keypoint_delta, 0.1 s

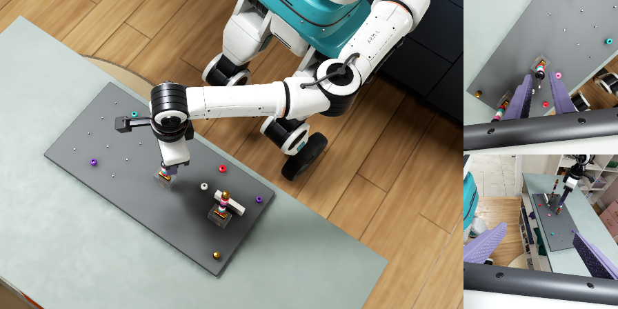R -135 957 955, 43 57 -70, -81 -10 -58, 128. L -1 1216 504, 1 100 0, -28 0 96, 32. Camera 1344, 10 91 39, 99 -11 0

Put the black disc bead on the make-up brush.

R500500500 L500500500501499495498499504
